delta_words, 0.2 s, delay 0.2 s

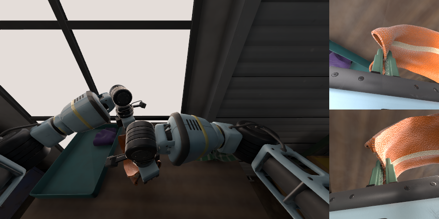R -67 422 179, -6 99 10, -48 -12 87, 8. L -157 422 341, 5 99 -11, 47 -12 -87, 7. Base. Head 0 38. Camera 553, 0 62 79, 100 0 0

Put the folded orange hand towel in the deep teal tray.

R left 79 down 1 near 6 cw 28 close 4 L right 5 away 17 cw 28 close 3 B500500500
